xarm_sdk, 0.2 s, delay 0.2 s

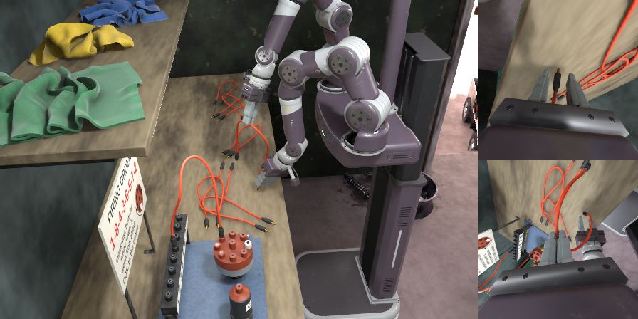R 391 -28 1108, 33 24 -91, -74 -54 -41, 6. L 348 12 862, 49 -22 -85, 82 43 36, 34. Base. Camera 420 1201 1831, 1 -81 -58, -100 3 -6
right.set_servo_cartesian([391.0, -27.8, 1108.0, -156.1, 0.3, -53.9])
right.set_gripper_position(55)
left.set_servo_cartesian([348.3, 11.7, 861.8, 156.6, 23.0, 108.1])
left.set_gripper_position(310)
base.move(0.0, 0.0, 0.0)

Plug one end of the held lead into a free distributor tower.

right.set_servo_cartesian([391.2, -28.2, 1107.8, -156.0, 0.2, -53.8])
right.set_gripper_position(0)
left.set_servo_cartesian([356.2, -3.3, 852.2, 156.5, 23.0, 108.0])
base.move(0.0, 0.2, 0.0)
